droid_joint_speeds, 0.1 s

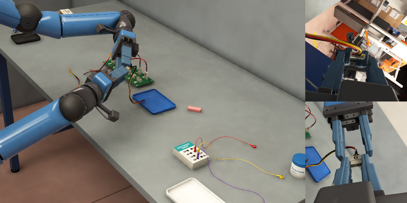R joints -3 -5 113 60 -29 -120, 594 -97 193, 88 47 4, 17 -40 90, 20. L joints -9 55 34 72 -106 13, 612 -72 200, -42 -86 -29, 19 -39 90, 38. Torso joints 664. Camera 42 -1247 859, 43 74 -51, 88 -48 4

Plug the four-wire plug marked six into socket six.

[-0.03, 0.00, 0.00, -0.11, 0.04, 1.14, 1.00, 0.02, 0.13, -0.24, -0.03, 0.01, -0.12, 0.60, 0.000]
